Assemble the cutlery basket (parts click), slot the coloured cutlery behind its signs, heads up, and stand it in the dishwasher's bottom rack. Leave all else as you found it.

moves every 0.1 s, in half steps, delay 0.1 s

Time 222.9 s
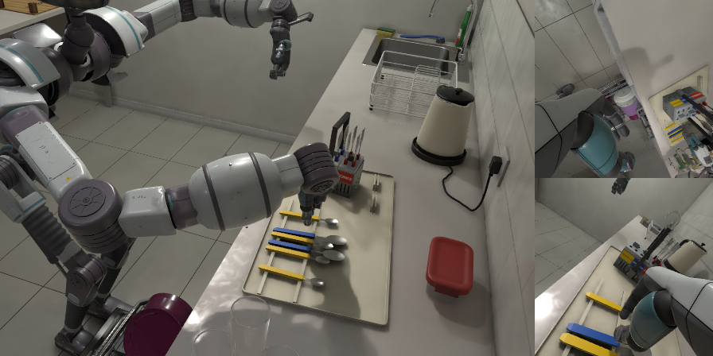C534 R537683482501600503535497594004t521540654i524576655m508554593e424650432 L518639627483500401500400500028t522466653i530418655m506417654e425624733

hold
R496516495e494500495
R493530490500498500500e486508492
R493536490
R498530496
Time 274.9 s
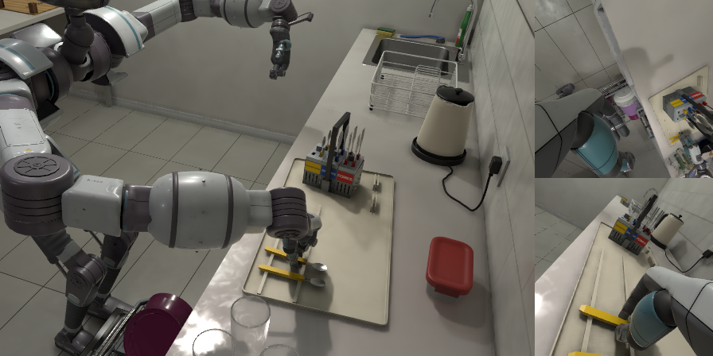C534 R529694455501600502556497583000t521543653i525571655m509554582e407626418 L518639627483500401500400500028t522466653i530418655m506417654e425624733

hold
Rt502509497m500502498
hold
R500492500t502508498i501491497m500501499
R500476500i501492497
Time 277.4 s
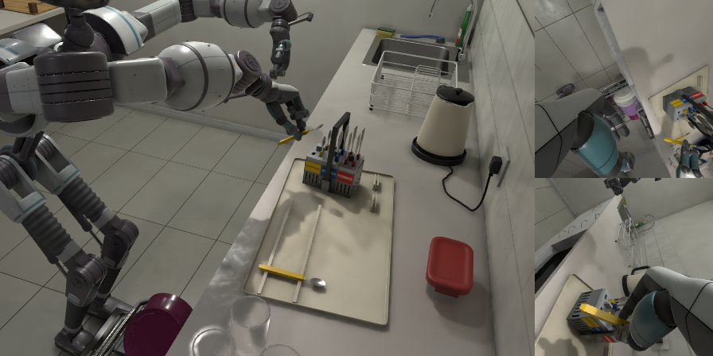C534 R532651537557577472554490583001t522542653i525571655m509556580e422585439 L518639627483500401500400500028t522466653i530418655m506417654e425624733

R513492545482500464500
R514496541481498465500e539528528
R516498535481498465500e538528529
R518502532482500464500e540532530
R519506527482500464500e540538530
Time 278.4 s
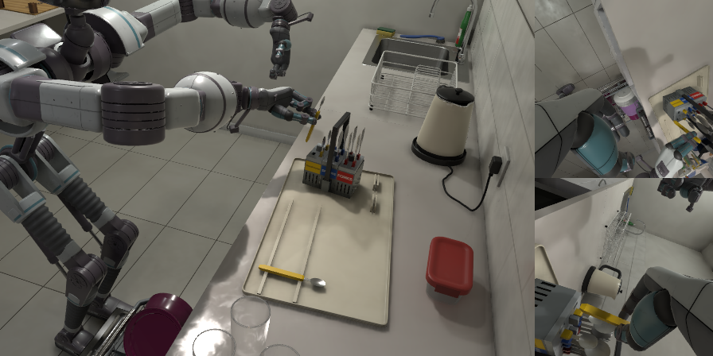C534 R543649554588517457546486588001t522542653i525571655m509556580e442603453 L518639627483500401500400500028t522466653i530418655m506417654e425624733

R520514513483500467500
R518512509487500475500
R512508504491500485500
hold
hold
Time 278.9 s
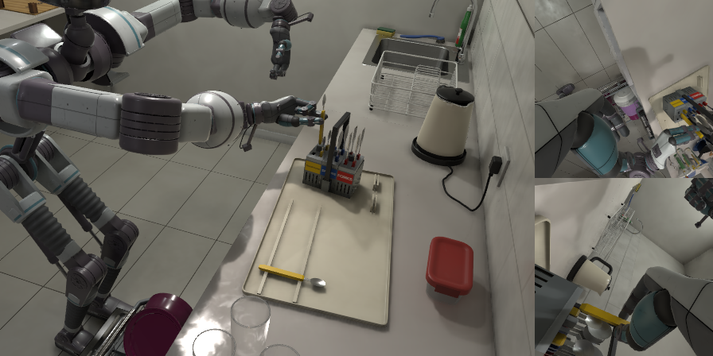C534 R547651557589492456543487589001t522542653i525571655m509556580e448611459 L518639627483500401500400500028t522466653i530418655m506417654e425624733

hold
R500500500500500500500
R500502500
R498506503497502500500
R496512505493502502500
R498522503493502502500e507502513
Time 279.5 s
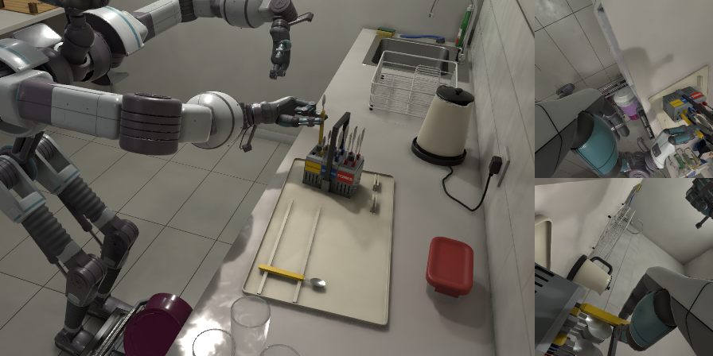C534 R547651557589492456543487589001t522542653i525571655m509556580e448611459 L518639627483500401500400500028t522466653i530418655m506417654e425624733

R500532500e507512508
R502544497502500501500e506524505
R505552494505500504500e504536498
R505544494e502532497
R502540494503500502500e503528500
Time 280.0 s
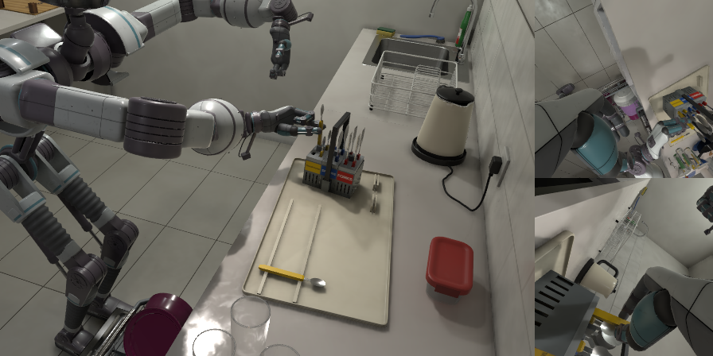C534 R547660557589493455544489589001t522542653i525571655m509556580e449615461 L518639627483500401500400500028t522466653i530418655m506417654e425624733

R501516498
hold
hold
hold
Rt501505499i500496499
Rt500502500i500499500
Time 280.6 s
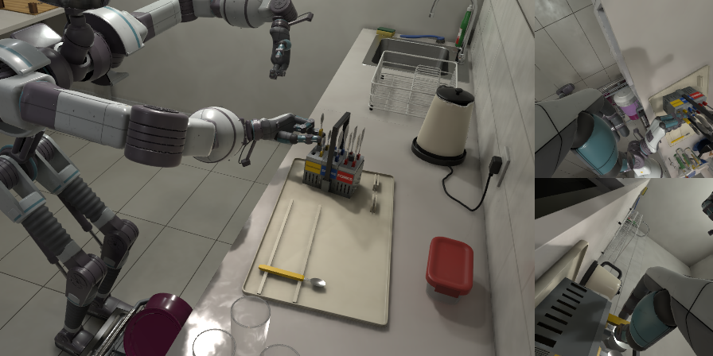C534 R548665556589494455544489589001t522542653i525571655m509556580e450619461 L518639627483500401500400500028t522466653i530418655m506417654e425624733

Rt500499500i500501500
hold
Rt500499500
Rt500499500i500501500
Rt500497500i499503500
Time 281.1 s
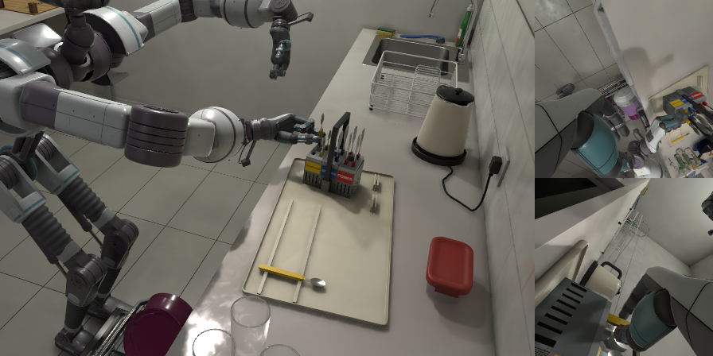C534 R548665556589494455544489589003t522541653i525573655m509556580e450619461 L518639627483500401500400500028t522466653i530418655m506417654e425624733

Rt500497500
Ri499503500m500500502
Rt500500499i500502500
R497500500t500501500m500497506
R489498504504500505500t500501500m500499505
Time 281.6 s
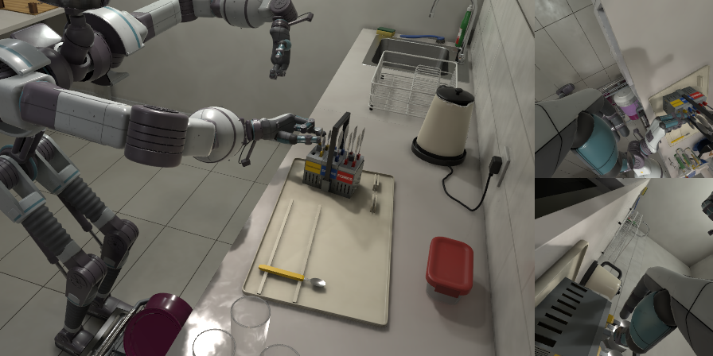C534 R548665556589494455544489589008t522538653i524576655m509556582e450619461 L518639627483500401500400500028t522466653i530418655m506417654e425624733

R481496508506500512500
R472490504510498520500m500500503
R465490496514498528500m500500503e480466474
R466490482518498532500e471460465
R473494469519500535500t500502500i500498500m500500505
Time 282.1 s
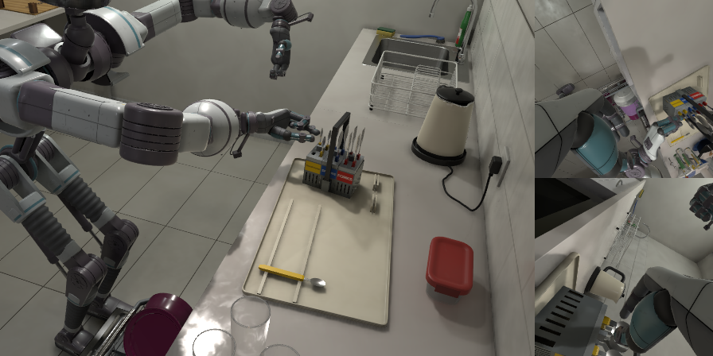C534 R542665557589510456545489589006t522539653i524577655m509554588e447615457 L518639627483500401500400500028t522466653i530418655m506417654e425624733

R479498459518500536500t500504499i500496499m500500503
R481498455518500536500t500502500i500499500m500500503
R481498455519500535500e454460455
R484498455519500535500
R485500453518500536500
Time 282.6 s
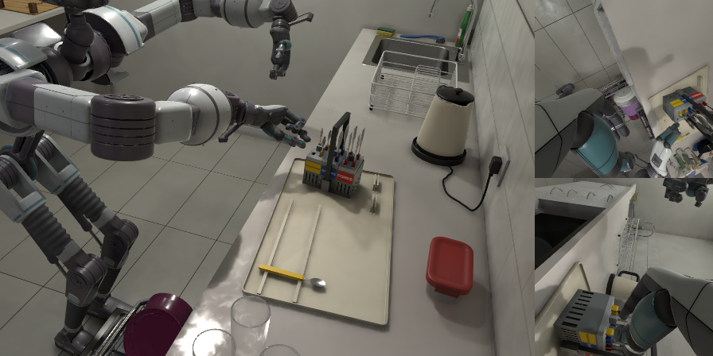C534 R536665547581543461548489587003t522541653i524575655m509554593e437606445 L518639627483500401500400500028t522466653i530418655m506417654e425624733

R488498450519500537500
R490500447520500536500
R493502444519500535500e453444476
R495504441518500536500e455434486
R499502439518500536500
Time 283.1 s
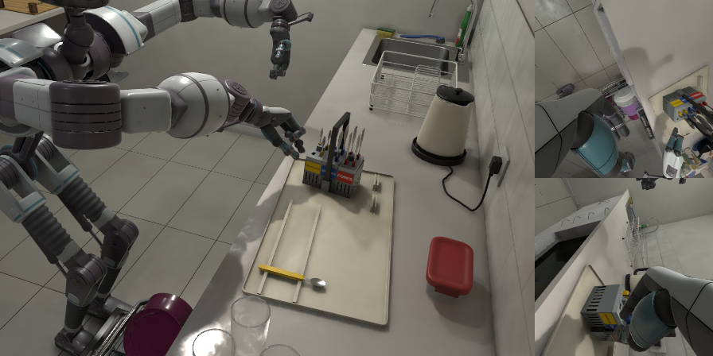C534 R532667534563572471551490585003t522541653i524576655m509554593e424594437 L518639627483500401500400500028t522466653i530418655m506417654e425624733

R500504437517500533500
R505504438517500531500e473472492
R506506434515502529500e478520473
R506510426516500532500e481566455
R506512416516498532500e484586452
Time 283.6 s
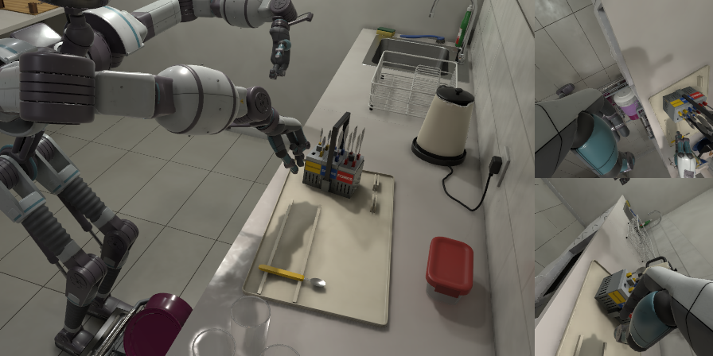C534 R531669518540590483554493584003t522541653i524576655m509554593e416586433 L518639628483500401500400500028t522466653i530418655m506417654e425624733

R504516407517498533500e485586458
R502516398517498533500e487576467
R500518392515496529500e487562475
R499520390512496524500
R495522388507496520500
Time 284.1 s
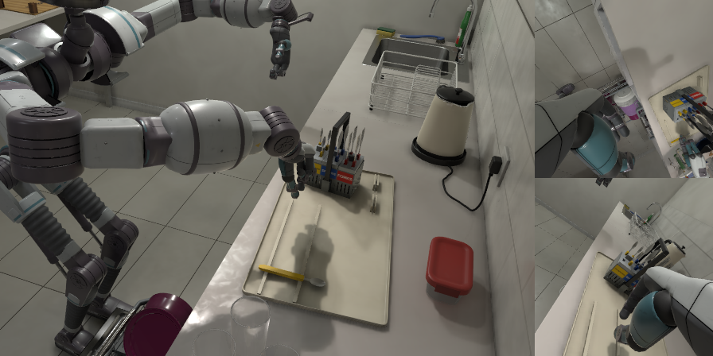C534 R530673494513599498554495584003t522541653i524576655m509554593e411606423 L518639627483500401500400500028t522466653i530418655m506417654e425624733

R495520388505494516500e491538488
R493520388503494510500e489526489
R494520390501494506500e487520490
R496520391499496502500e492522491
R496520396497496500500e495520494
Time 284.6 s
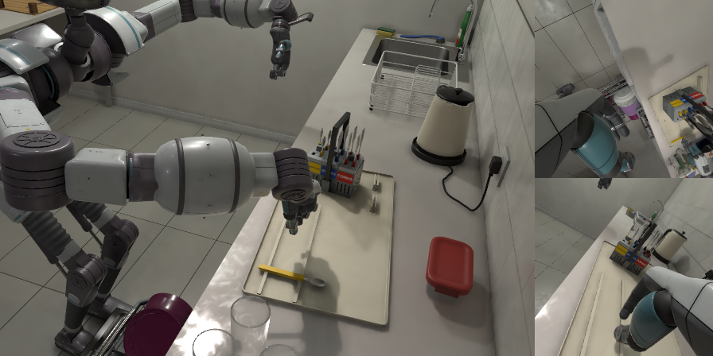C534 R528679465501600503550497587003t522541653i524576655m509554593e408616419 L518639627483500401500400500028t522466653i530418655m506417654e425624733

R497518415498496499500e494516495
R501512440498496499500
R500506470
hold
hold
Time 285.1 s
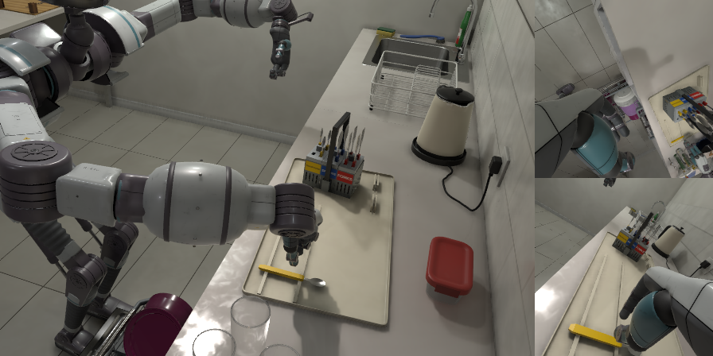C534 R527683445501600503547496588003t522541653i524576655m509554593e407620418 L518639627483500401500400500028t522466653i530418655m506417654e425624733

hold
R498510493
R495522486
R492532481
R492536484
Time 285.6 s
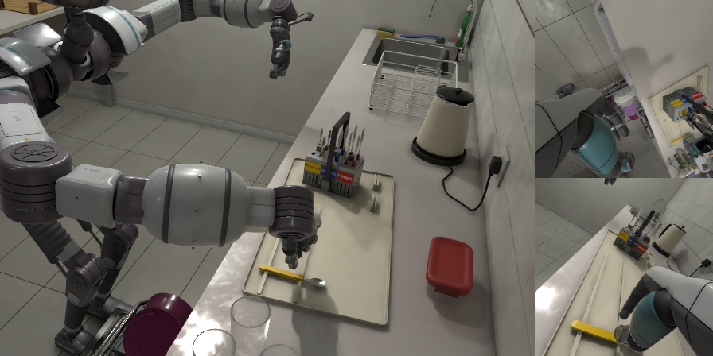C534 R526685444501600503547497588003t522541653i524576655m509554593e407621418 L518639627483500401500400500028t522466653i530418655m506417654e425624733

R496534489
R498528496
R500520500e500504500
R499516502e500500500
R500510500
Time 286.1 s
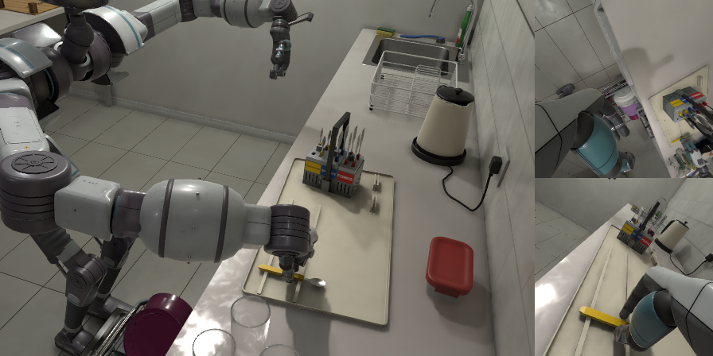C534 R525692442501600503547497588003t522541653i524576655m509554593e406625417 L518639627483500401500400500028t522466653i530418655m506417654e425624733

hold
hold
Rt500501500i500498500
Rt499505500i500495500
Rt500505500i501494500
Rt500503500i501496500
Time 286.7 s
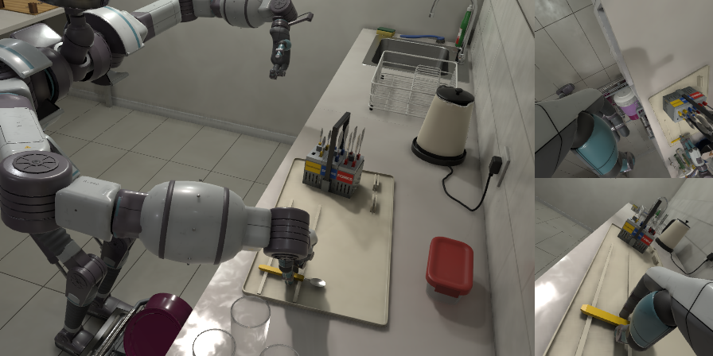C534 R525694442501600503547497588002t522542654i524574655m509554593e406625417 L518639627483500401500400500028t522466653i530418655m506417654e425624733

Rt501504498i501496498m500500499
Rt501507497i501493497m500500497
Rt501510496i501490496m500499496
Rt501510497i501491497m500500496
Rm500500496
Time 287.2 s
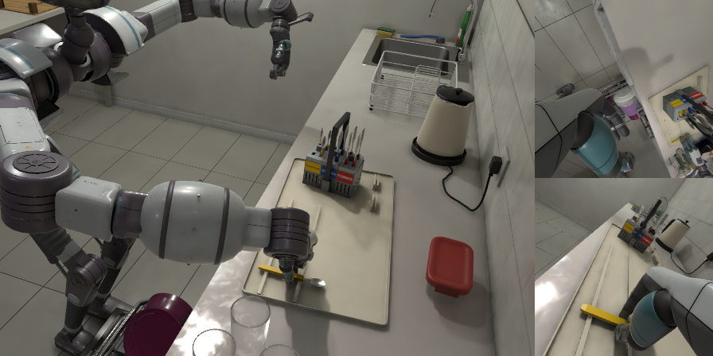C534 R525694442501600503547497588000t522543653i524572655m509554590e406625417 L518639627483500401500400500028t522466653i530418655m506417654e425624733

Rm500500496
Rm500500496
R500496500
R500482500t500507498i501493498m500500496
R501466506m500500496
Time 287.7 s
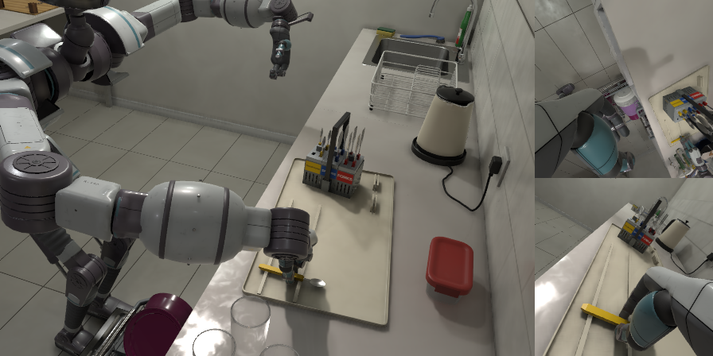C534 R525693442501600503547497588000t522544653i524572655m509554584e406625417 L518639627483500401500400500028t522466653i530418655m506417654e425624733

R504450531500504500500
R509444560500506503500t501506498i501494498m500501497e505462506
R515444585500508503500t501506499e510460510
R517446599500510500500m500501499e514462511
R515454605500510497500t501506499e511466511
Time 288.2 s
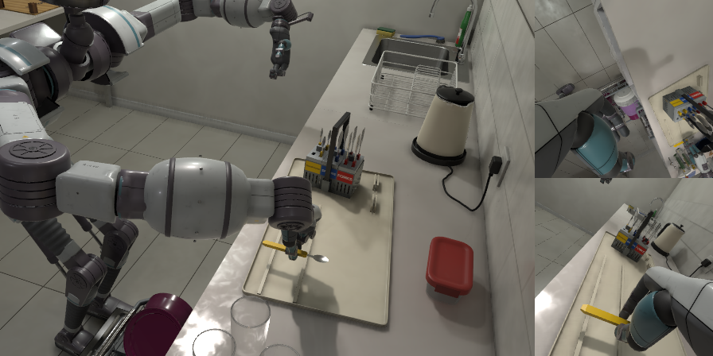C534 R527681453500600503550497586000t522543653i524572655m509555579e407618418 L518639627483500401500400500028t522466653i530418655m506417654e425624733

R515450605498510493500e509458512
R511454607495508486500e503456510
R511454610493508480500m500500501e498454509
R510452609491506473500e499446512
R509454606487506467500e496436515
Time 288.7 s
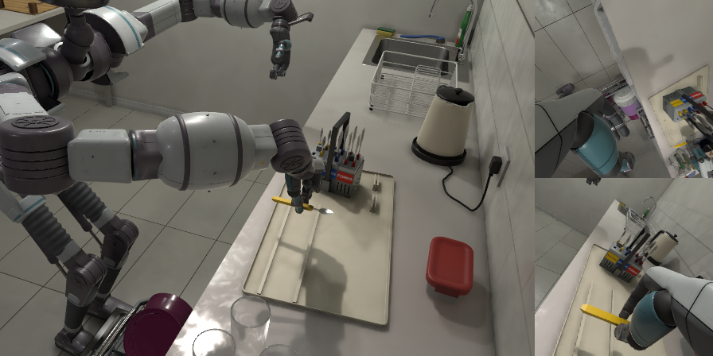C534 R532669480509600498557496582000t522543653i524572655m509555579e409607421 L518639627483500401500400500028t522466653i530418655m506417654e425624733

R508452597485504463500e497426520
R506456588484504462500e501420528
R506462578482504464500
R505468572482502464500e504416541
R502476562483500467500e508458526
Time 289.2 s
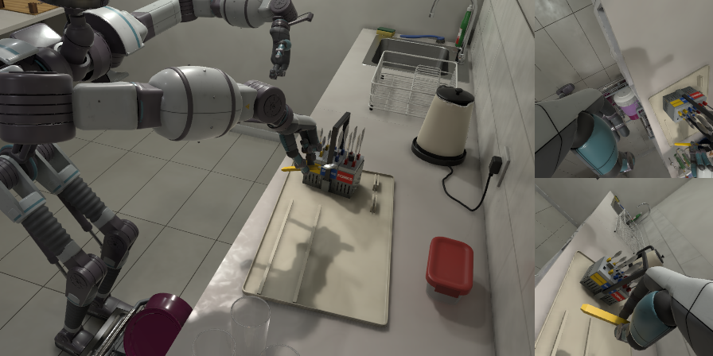C534 R536657504538591483559490580000t522543653i524572655m509555580e410587428 L518639627483500401500400500028t522466653i530418655m506417654e425624733

R501480554486498469500e513520500
R502486547486500469500e519560485
R505486546484500465500e526558492
R505488549481500463500
R504490551481500463500
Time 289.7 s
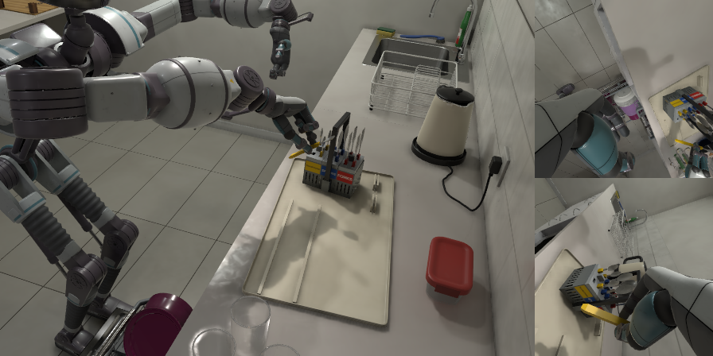C534 R538651518563573471555485582000t522543653i524572655m509555580e414589430 L518639627483500401500400500028t522466653i530418655m506417654e425624733

R502496550482500461500
R503500545482500461500
R503506542481500463500e541560516
R501508541479500461500e543552526
R501512541479500461500e542556525
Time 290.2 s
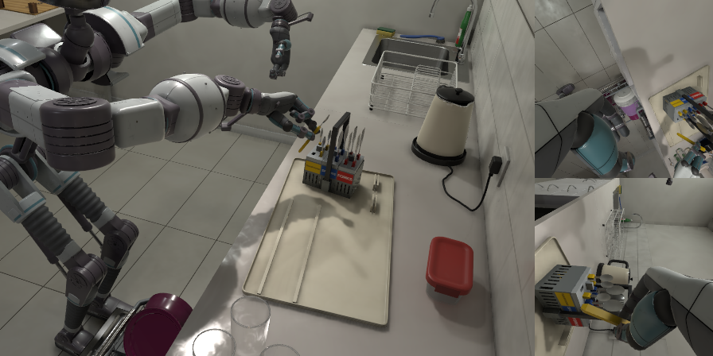C534 R539648531582543462550481585000t522543653i524572655m509555580e424604433 L518639627483500401500400500028t522466653i530418655m506417654e425624733

R502514540481500463500e542558527 Le499500502
R502518537481502463500e539556528
R503520535479502461500e540558533
R503518532481500465500e534552531
R503516525485500473500e526538525
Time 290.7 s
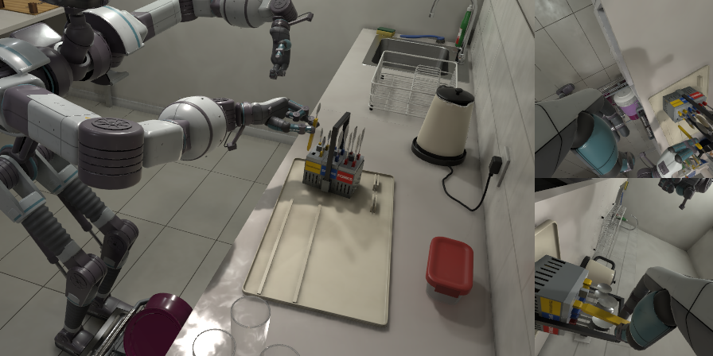C534 R540649541590507457543480588000t522543653i524572655m509555580e434618440 L518639627483500401500400500028t522466653i530418655m506417654e425624733

R501510516491500483500
hold
R500500500
R501500498498500499500
hold
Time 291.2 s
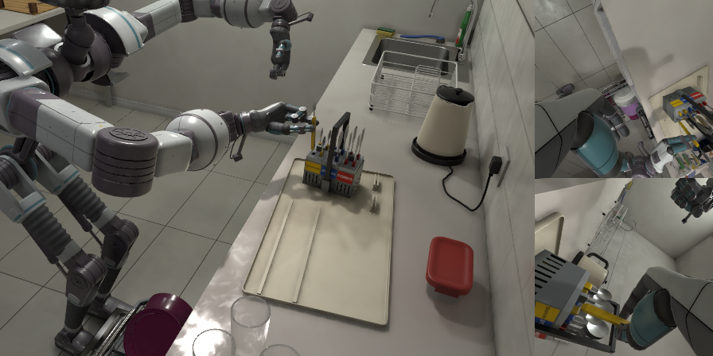C534 R540651545590492457540480589000t522543653i524572655m509555580e438624443 L518639627483500401500400500028t522466653i530418655m506417654e425624733

hold
R503506500500502500500
R504512501500504500500
R506520502
R506528502500502500500e507518508
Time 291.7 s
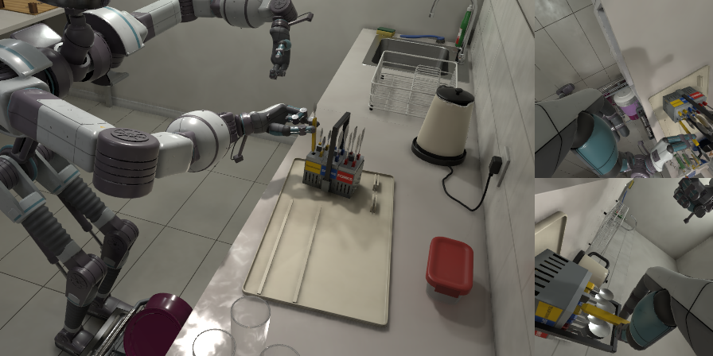C534 R540652545590491456541480589000t522543653i524572655m509555580e438625444 L518639627483500401500400500028t522466653i530418655m506417654e425624733

R507544500500502503500e507522508
R507552500499502504500e508520509
R507550500499500504500
R506538502499500504500
R503522500i501495499
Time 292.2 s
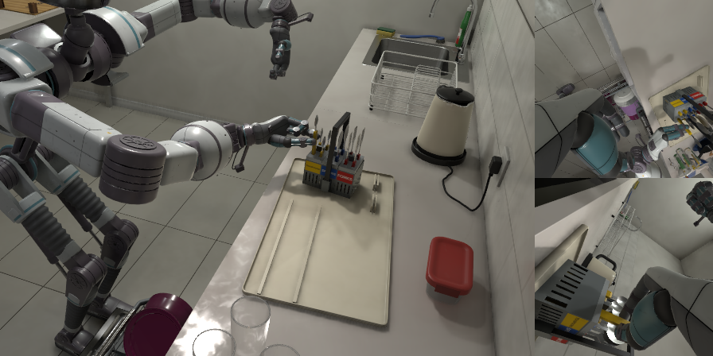C534 R542663545589493455543482588000t522543653i524572655m509555580e440631446 L518639627483500401500400500028t522466653i530418655m506417654e425624733

hold
hold
hold
Rt500504499i500496499
Rt500501500i500499500
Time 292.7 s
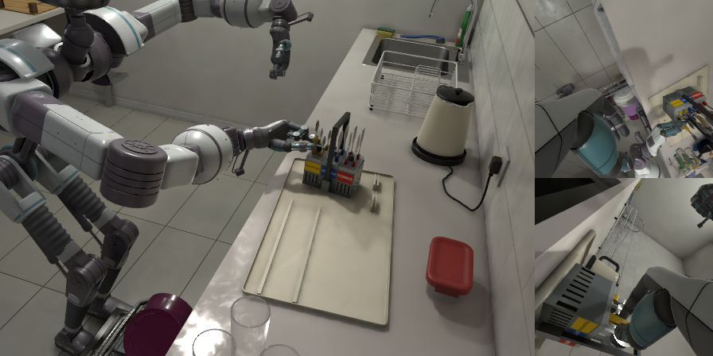C534 R542666545589494455543482588000t522544653i524573655m509555580e440632447 L518639627483500401500400500028t522466653i530418655m506417654e425624733

Rt500499500i500501500
hold
Rt500499500i500501500
Rt500499500i500501500
Rt500497500i499503500
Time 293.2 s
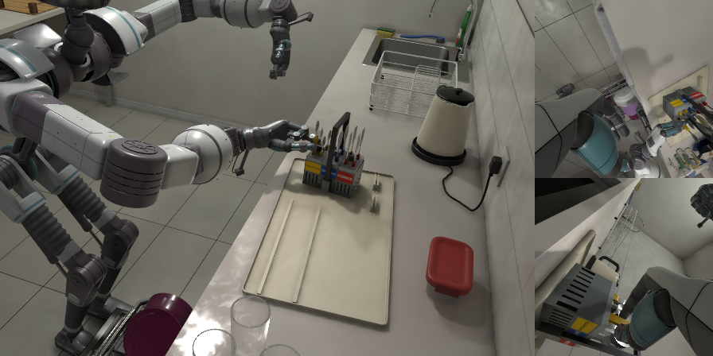C534 R542666545589494455543483588002t522542653i524574655m509555580e440632447 L518639627483500401500400500028t522466653i530418655m506417654e425624733

hold
Ri500502500m500500502
hold
R499500502502500501500m500497505
R488496506502498507500m500497506
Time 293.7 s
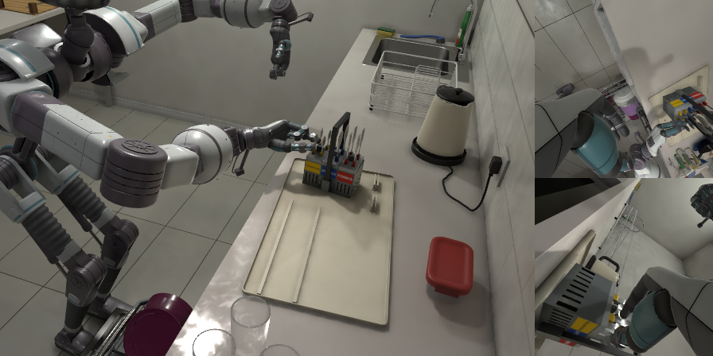C534 R542666545589494455543483588006t522539653i524577655m509555582e440632447 L518639627483500401500400500028t522466653i530418655m506417654e425624733

R475492513506498512500m500498506e496480495
R453484522506498515500m500499504e496474495
R437480530507498513500m500500503e498478499
R438482528504498508500m500500503e500484500
R452484523m500501502e504492505
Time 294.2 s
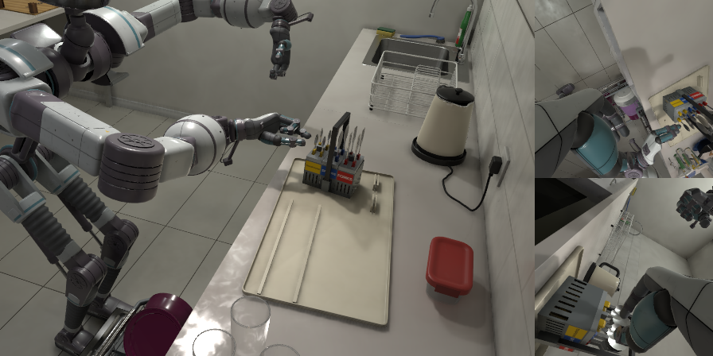C534 R534664549590505457543482588005t522539653i524577655m509552589e440628446 L518639627483500401500400500028t522466653i530418655m506417654e425624733

R473492512m500501502e504496505
hold
Rm500502502
hold
Ri499500500
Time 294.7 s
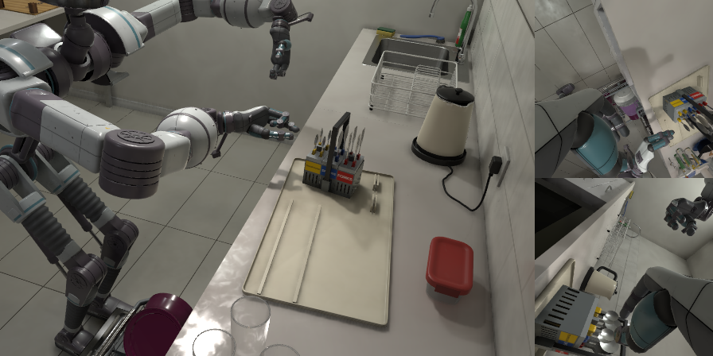C534 R527661552590506457543483588005t522539653i524577655m509553592e440627446 L518639627483500401500400500028t522466653i530418655m506417654e425624733

Rt500494501i499508501m499500505
Rt499478503i500525503m499502524
Rt500461502i503540501m497527550
Rt501459499i505543497m497566554
Rt501467495i506529495m498565536
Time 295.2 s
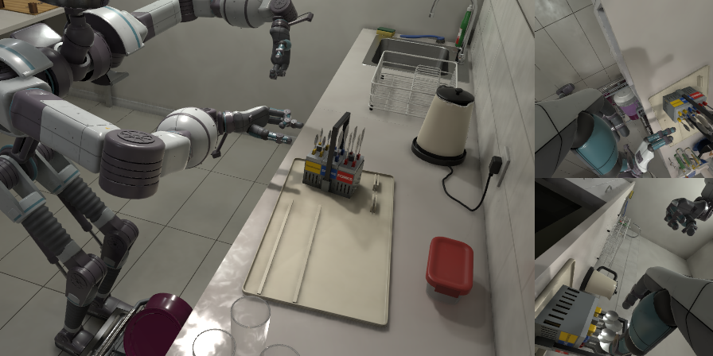C534 R527661553590506457543483588055t521511657i525609658m506565632e440627446 L518639627483500401500400500028t522466653i530418655m506417654e425624733

Rm500545512
Rm501522500
hold
hold
hold
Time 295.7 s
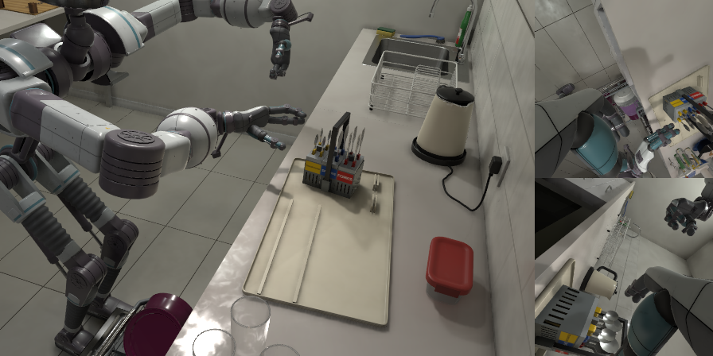C534 R527661553590506457543483588119t522487652i530630653m506629654e440627446 L518639627483500401500400500028t522466653i530418655m506417654e425624733

hold
R503494500506504502500t500509502i500497501m500496500
R508488499514506505500t500513501i500493501m500492500
R514482498518510509500t500515501i500490501m500490500
R518476496524514511500t499513500i500490500m500489500
R520472497527516511500t499511500i500491500m500489500
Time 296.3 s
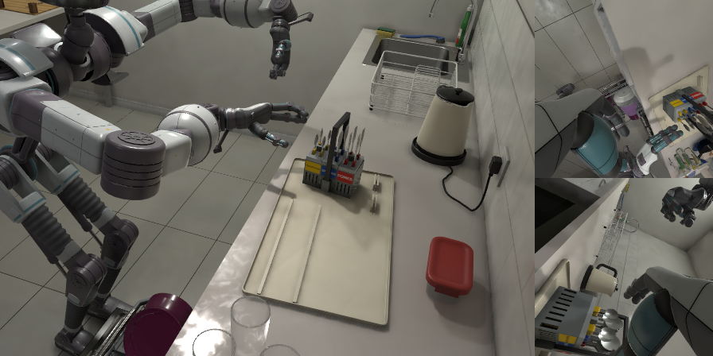C534 R529660552588512454548477585103t522499653i529622655m506622654e441628447 L518639627483500401500400500028t522466653i530418655m506417654e425624733

R520474497527516511500t500511500i500490500m500489500e512502517
R521474496527516511500t500511500i500489500m500489500
R521472496527516511500t500512500i500489500m500489500
R519474495527516511500t500511500i500489500m500489500
R519474495527516511500t500509500i500489500m500489500
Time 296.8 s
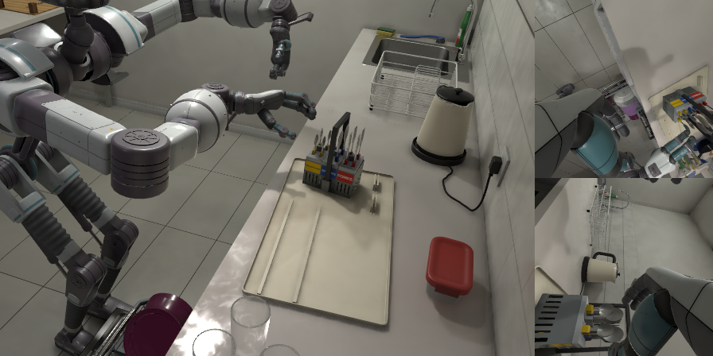C534 R533654551578534448562463569070t521516653i529606655m506605654e443629451 L518639627483500401500400500028t522466653i530418655m506417654e425624733

R519476495526516512500t500508500i500489500m500489500
R521476496526516512500t500508500i500489500m500489500e512500517
R522476494527516511500t500508500i500489500m500489500e513498520
R522476494527516511500t500508500i500489500m500489500
R520476493525516510500t500500499i500498500m499500500
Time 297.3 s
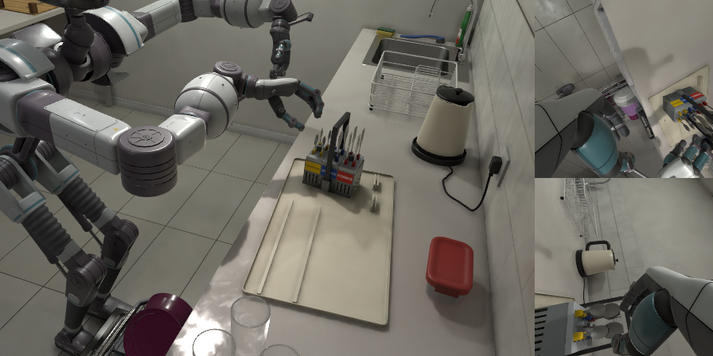C534 R538648549566554448575456549039t521529653i529589655m506588654e446630455 L518639627483500401500400500028t522466653i530418655m506417654e425624733

R520478493525516510500t501510498i500492498m500497499
R520478493527516511500t500499500i501497500m500498500
R522480491527516511500t500501501i500496500
R522480491527516511500i500502501m500500501
R520482493527516511500t501510498i500494498m500497499
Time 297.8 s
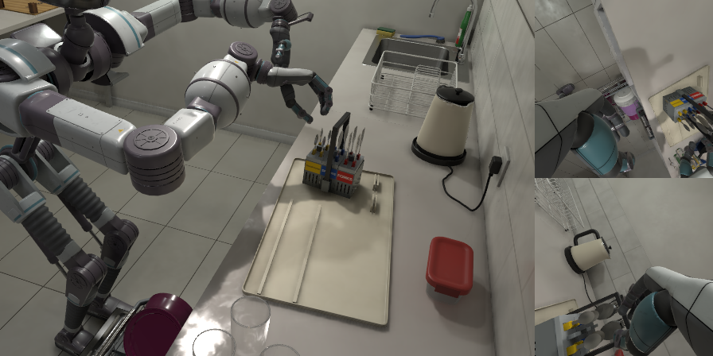C534 R543643547552573455585455526027t522534653i530581654m506582654e449632459 L518639627483500401500400500028t522466653i530418655m506417654e425624733

R522482491525516510500t500501500i500499500m500499500e509500517
R522484491525516510500t500502500i500499500
R522484491527516511500t500508498i500495499m500497499
R520486490527516511500t500499500i500501500m500499500
R521486489527516511500
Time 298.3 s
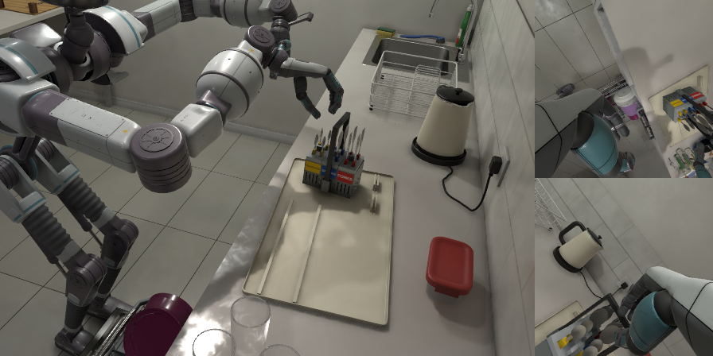C534 R548640546538587468592460502020t522538652i530578654m506580654e452634463 L518639627483500401500400500028t522466653i530418655m506417654e425624733

R520488490527516511500t499494502m500501501
R522488491525516510500i500502501
R522488491525516510500
R520488490527516511500
R520490490527516511500
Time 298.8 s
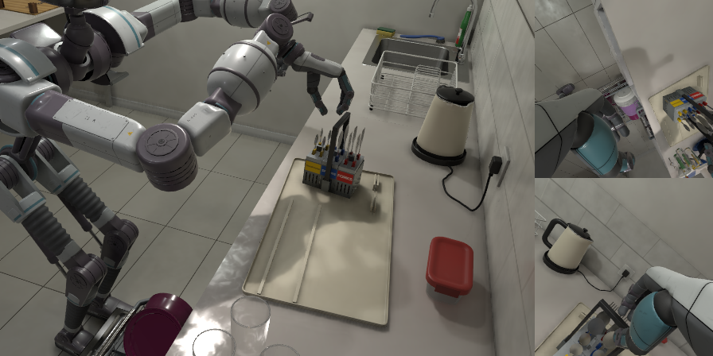C534 R553637544526596486594472480024t521536653i530580655m506580654e454636468 L518639627483500401500400500028t522466653i530418655m506417654e425624733

R521490489527516511500e506500512
R521492489527516511500
R521490489524516511500
R520494490524516511500e504490508
R516494492521512509500e500482497
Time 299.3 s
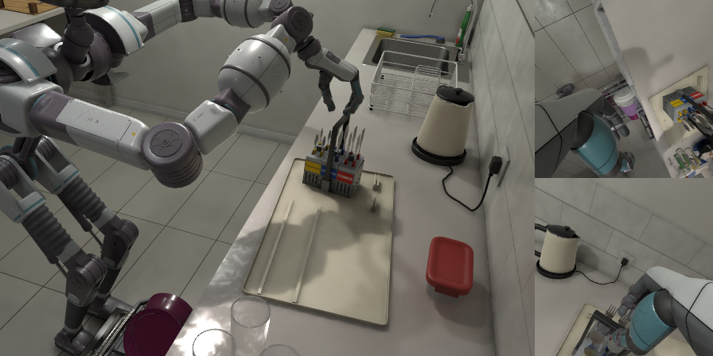C534 R558635542515599508592489461024t521536654i530580655m506580654e456637472 L518639627483500401500400500028t522466653i530418655m506417654e425624733

R510496493516510505500e499482494
hold
R501498498
R500498500500500500500
hold
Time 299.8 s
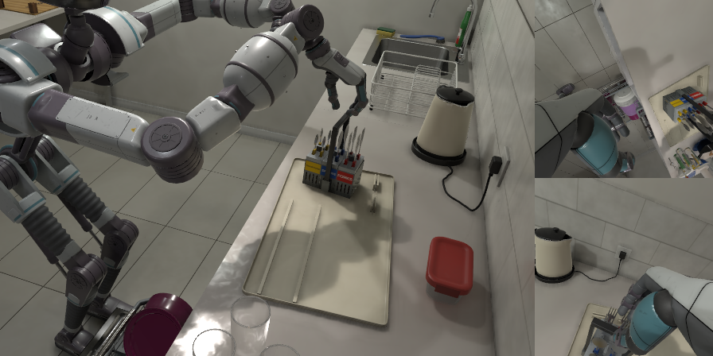C534 R560634541511598518589498454024t521536654i530580655m506580654e456634472 L518639627483500401500400500028t522466653i530418655m506417654e425624733

R500502500
R500514500
R500524500500502503500
R500534500
R502538501500502503500
